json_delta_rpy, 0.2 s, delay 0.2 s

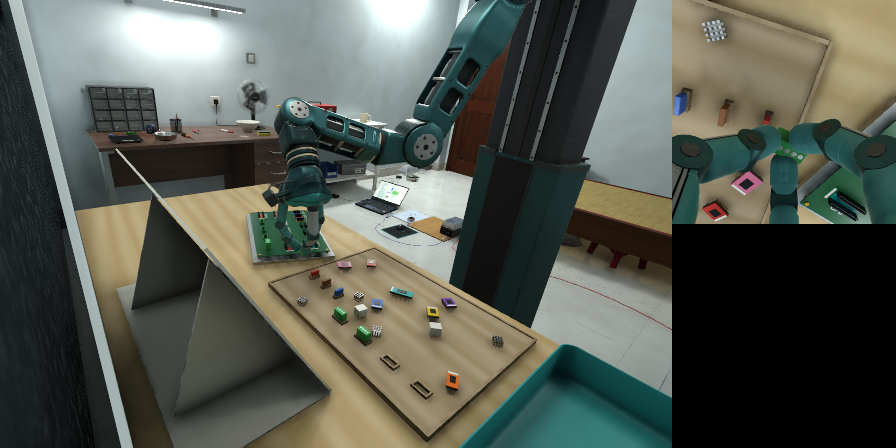R 472 2 88, 0 1 -100, 2 -100 -1, 9, tips 0 -11 151, 11 6 151, -12 7 151. Base. Camera 681 582 400, -40 -83 -39, -91 41 7

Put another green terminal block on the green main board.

{"arm": {"position": {"x": 10.2, "y": -55.8, "z": -0.3}, "rotation": {"roll": 0.0, "pitch": -0.1, "yaw": -3.1}, "grip": 0.00}}
